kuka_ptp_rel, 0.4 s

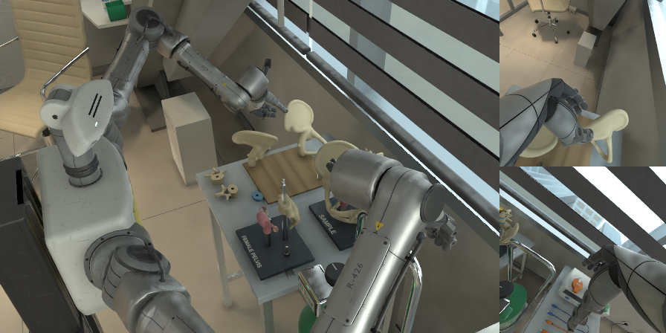R joints 60 92 -18 98 -90 93 -156, 531 -416 464, 0 0 -100, 100 0 0, 104, tips 9 -10 133, 25 112 135, 7 113 135, -11 113 131. L joints 100 78 -117 118 62 -69 -151, 671 429 200, 74 -5 -67, 42 -75 51, 40, tips 14 -23 134, 26 -79 136, 7 -79 136, -11 -43 71. Torso joints 671. Base. Camera 121 -849 1117, 25 73 -64, 93 -37 -7

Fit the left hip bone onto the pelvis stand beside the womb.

R: PTP_REL {A1 0.09, A2 -0.05, A3 -0.03, A4 0.02, A5 -0.04, A6 0.06, A7 0.04}
L: PTP_REL {A1 -0.25, A2 -0.20, A3 -0.01, A4 -0.39, A5 -0.10, A6 0.26, A7 -0.04}
L: GRIP(40.2)
